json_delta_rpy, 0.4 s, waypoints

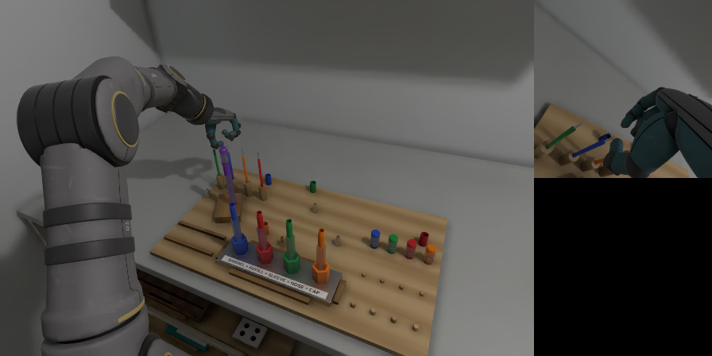R 578 217 955, 5 -3 -100, 94 -34 6, 9, tips 14 24 90, 15 55 92, 5 36 62. Base. Camera 23 -215 1354, 69 42 -59, 46 -89 -9

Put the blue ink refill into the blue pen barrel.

{"arm": {"position": {"x": 0.8, "y": -2.9, "z": -35.5}, "rotation": {"roll": 0.5, "pitch": -0.1, "yaw": 0.0}, "grip": 0.12, "thumb": {"thumb_x": -0.1, "thumb_y": 0.1, "thumb_z": 0.0}, "middle": {"middle_x": 0.0, "middle_y": 0.1, "middle_z": 0.2}}}
